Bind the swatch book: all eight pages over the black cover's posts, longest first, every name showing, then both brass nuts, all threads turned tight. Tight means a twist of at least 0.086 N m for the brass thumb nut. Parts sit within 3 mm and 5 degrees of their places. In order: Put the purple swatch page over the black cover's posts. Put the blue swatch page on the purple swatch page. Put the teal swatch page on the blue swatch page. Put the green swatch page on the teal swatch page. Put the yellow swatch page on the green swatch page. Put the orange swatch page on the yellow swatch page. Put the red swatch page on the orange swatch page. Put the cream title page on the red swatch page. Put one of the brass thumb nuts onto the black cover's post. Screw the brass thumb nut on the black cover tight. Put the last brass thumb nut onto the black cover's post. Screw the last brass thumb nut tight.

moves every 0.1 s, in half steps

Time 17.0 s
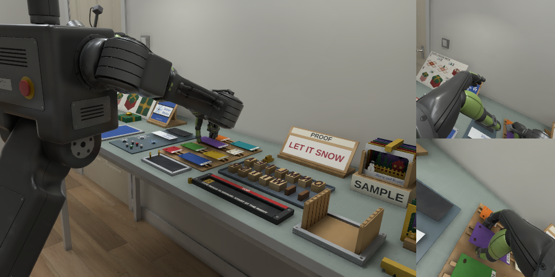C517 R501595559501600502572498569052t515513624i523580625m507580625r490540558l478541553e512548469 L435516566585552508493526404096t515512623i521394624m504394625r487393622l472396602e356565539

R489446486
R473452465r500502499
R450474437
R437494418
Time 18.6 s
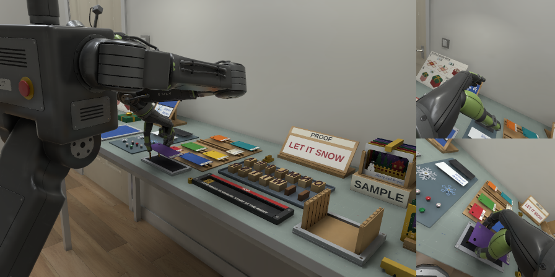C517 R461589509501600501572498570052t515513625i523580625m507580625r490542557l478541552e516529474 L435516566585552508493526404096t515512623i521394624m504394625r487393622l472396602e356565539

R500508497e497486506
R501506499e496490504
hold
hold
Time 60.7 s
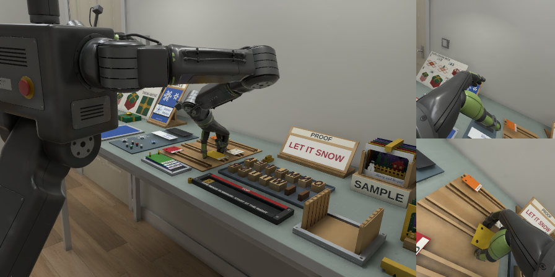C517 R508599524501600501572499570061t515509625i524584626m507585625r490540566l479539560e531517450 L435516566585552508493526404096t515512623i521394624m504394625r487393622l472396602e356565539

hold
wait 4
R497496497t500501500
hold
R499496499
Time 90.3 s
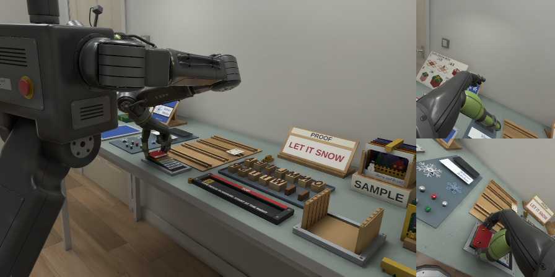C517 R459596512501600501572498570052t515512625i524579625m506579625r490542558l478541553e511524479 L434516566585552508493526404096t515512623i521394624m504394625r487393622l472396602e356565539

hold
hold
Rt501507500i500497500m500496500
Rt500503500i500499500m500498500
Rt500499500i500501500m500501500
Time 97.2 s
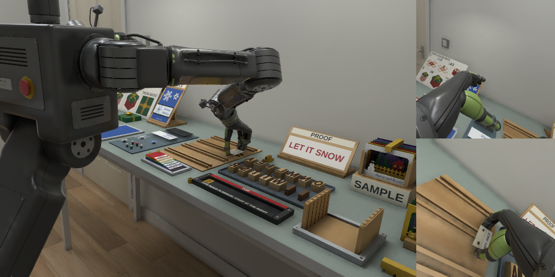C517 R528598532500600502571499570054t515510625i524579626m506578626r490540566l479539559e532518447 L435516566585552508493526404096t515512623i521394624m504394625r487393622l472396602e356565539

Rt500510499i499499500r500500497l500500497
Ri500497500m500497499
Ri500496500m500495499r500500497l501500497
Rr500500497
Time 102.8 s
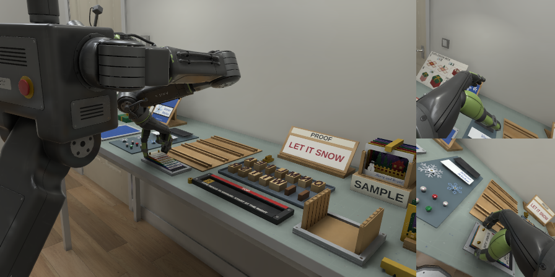C517 R459595512501600502571498570060t515509625i524583626m506583625r490542557l479541552e510522480 L434516566585552508493526404096t515512623i521394624m504394625r487393622l472396602e356565539

R500488497t500501500r500497504l500499504
R500478497m500501500r500499506l500499503
R500472497r500500505
R499474499l500500502
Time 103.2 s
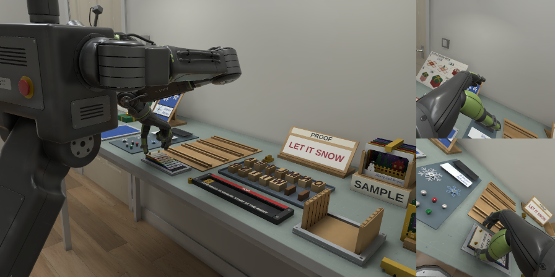C517 R459591512500600502571498570060t515509625i524584626m506584625r490541563l478540556e511519480 L434516566585552508493526404096t515512623i521394624m504394625r487393622l472396602e356565539

R500484500r500500502
R501494499r500500502
Rl501500502
hold
R500496497500502500500t500505500i500494500m500494500
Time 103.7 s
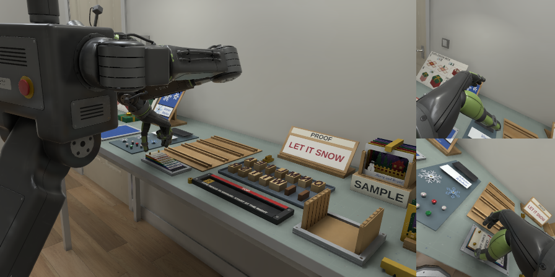C517 R459590512501600502571498570060t515509625i524584626m506584625r490541566l479539559e511518480 L435516566585552508493526404096t515512623i521394624m504394625r487393622l472396602e356565539

R501490493500508500500t500511500i500488500m500488500
R506484489500518500500t500511500i500488500m500488500e493482507 Le499500501
R514486480500538500500t500511500i500488500m500488500e482466516
R524492470500558500500t500510500i500494500m500495500e482472516
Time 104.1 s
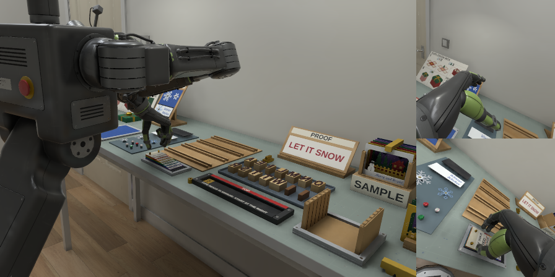C517 R460588510501600502581499558035t516521625i524571626m506571626r490541566l479540559e509515481 L435516566585552508493526404096t515512623i521394624m504394625r487393622l472396602e355565539

R528496463500574500500t499503500i500495500m500495500e483478514
R534498457500584500500t499504500e484480510
R534498455500588500500t500503499i499497499m500497499e494482503
R535498453499588501500t500501500i500499500m500499500e503476494
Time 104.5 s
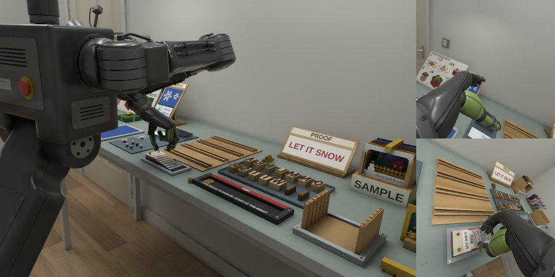C517 R467587501501600502600499503024t515527625i524566625m506566625r490541566l479540559e507510483 L434516566585552508493526404096t515512623i521394624m504394625r487393622l472396602e355565539

R537498455499588501500t500501500e510466487
R535498456499590501500i500501500e523476477
R534498455499590501500e537498466
R534498455499588501500e548510454
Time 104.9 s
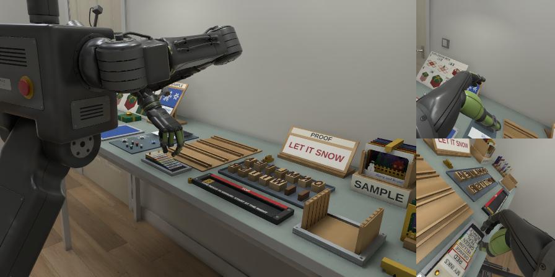C517 R474587492500600500580500440023t515528625i524566625m506566626r490541566l479540559e511506478 L434516566585552508493526404096t515512623i521394624m504394625r487393622l472396602e355565539

R535500456500588500500e555512445
R535500456500588500500e553510437
R534500455500588500500
R534498455500588500500
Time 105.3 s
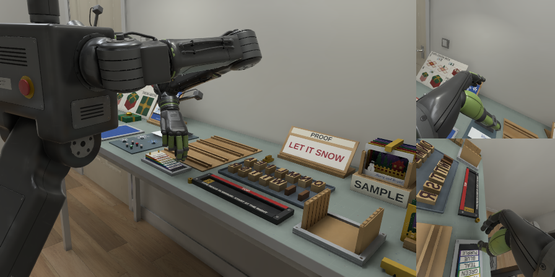C517 R481587484500600500534500406023t515528625i523566625m506566626r490541566l479540559e523508465 L435516566585552508493526404096t515512623i521394624m504394625r487393622l472396602e355565539

R534498455500588500500e552516405
R532498456500586500500e548520395
R529500459500578500500e538514397
R525504466500566500500e525510412
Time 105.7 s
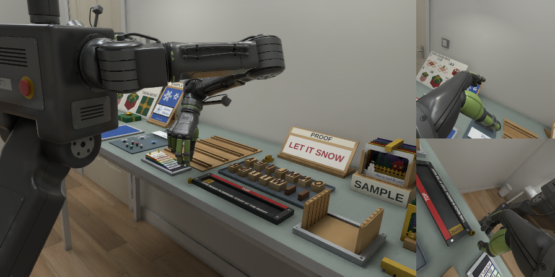C517 R489588473500600500463500407023t515528625i523566625m506566626r490541566l479540559e533511443 L435516566585552508493526404096t515512623i521394624m504394625r487393622l472396602e355565539

R517514477500546500500e515508439
R508522486500526500500
R501522493500510500500
R500516497500504500500
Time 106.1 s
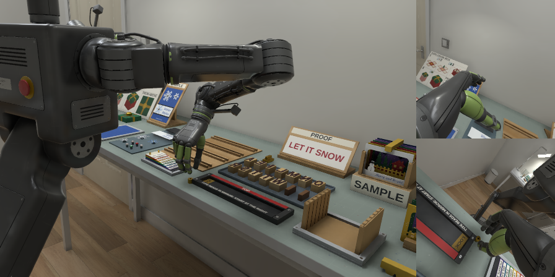C517 R491592470500600500442500419023t515528625i523566625m506566626r490541566l479540559e535513434 L435516566585552508493526404096t515512623i521394624m504394625r487393622l472396602e355565539

R500510500
R499506499
hold
R499500499
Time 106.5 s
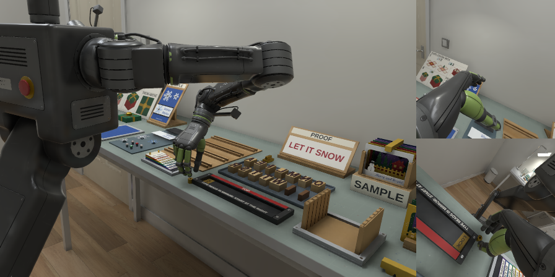C517 R492594470500600500441500419023t515528625i523566625m506566626r490541566l479540559e535514434 L435516566585552508493526404096t515512623i521394624m504394625r487393622l472396602e355565539

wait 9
R497498500
hold
hold
hold
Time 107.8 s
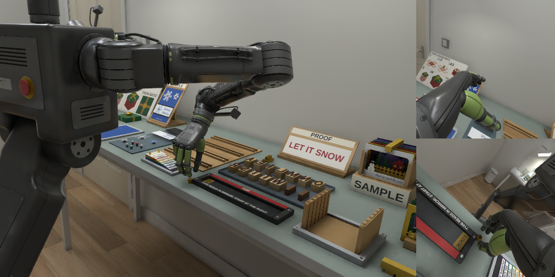C517 R491594470500600500441500419023t515528625i523566625m506566626r490541566l479540559e535514434 L435516566585552508493526404096t515512623i521394624m504394625r487393622l472396602e355565539

R497502497
R496506499
R494508500
R496508501
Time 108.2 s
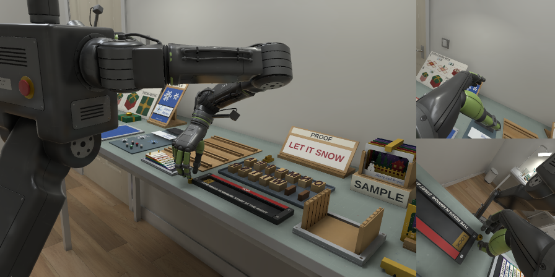C517 R491595470500600500441500419023t515528625i523566625m506566626r490541566l479540559e535515435 L435516566585552508493526404096t515512623i521394624m504394625r487393622l472396602e355565539

R496508501
R497510500
R499510499
R499508499
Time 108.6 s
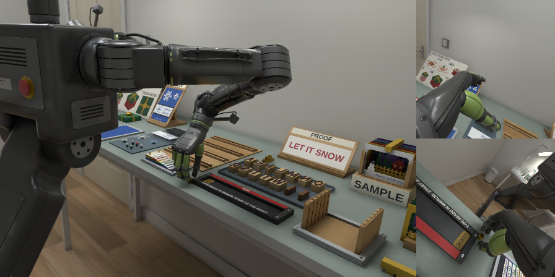C517 R491597470500600500441500419023t515528625i523566625m506566626r490541566l479540559e535516436 L435516566585552508493526404096t515512623i521394624m504394625r487393622l472396602e355565539

R499508499
R499508499
R499506499
hold
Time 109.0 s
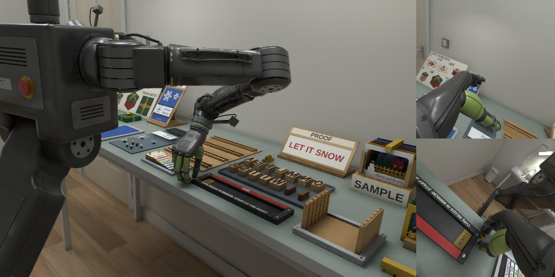C517 R491600470500600500441500419023t515528625i523566625m506566626r490541566l479540559e535517437 L435516566585552508493526404096t515512623i521394624m504394625r487393622l472396602e355565539

R499500499
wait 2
Rt500506500i500496500m500494500
hold
Rt500506500i500496500m500494500
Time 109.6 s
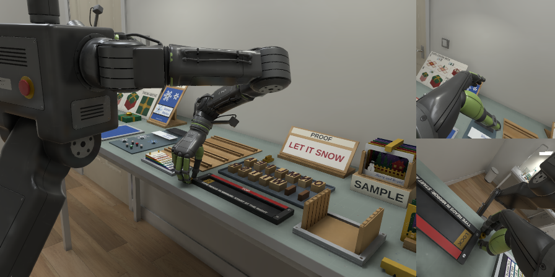C517 R491600470500600500441500419016t515532625i523563625m506561626r490541566l479540559e535517437 L435516566585552508493526404096t515512623i521394624m504394625r487393622l472396602e355565539

Rt500505500i500496500m500494500
Rt500505500i500496500m500494500
Rt500501499i500497500m500494499
Rt500505498i500499499m500498498
